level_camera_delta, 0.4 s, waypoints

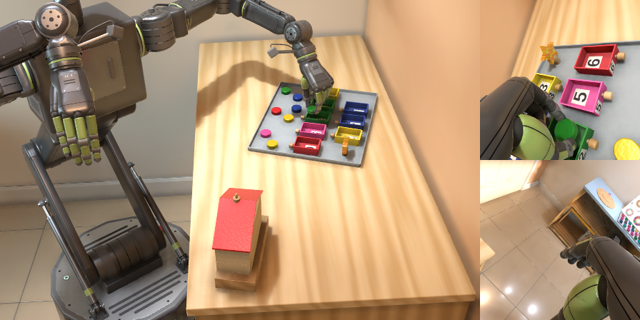R -313 639 915, 0 100 0, 28 0 -96, 96, tips 15 -12 123, 21 106 124, 4 106 125, -13 107 122, -28 104 102. L 175 942 1471, -1 100 0, -51 0 86, 13, tips 15 -26 124, 16 -65 125, 6 -45 63, -10 -42 56, -22 -42 51. Base. Camera 1000, -3 61 79, 100 4 0

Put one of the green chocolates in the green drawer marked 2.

R500500500500500500500 L516500508500484499487t501487497i502514496m500500500r500500500l501501500 B500500500
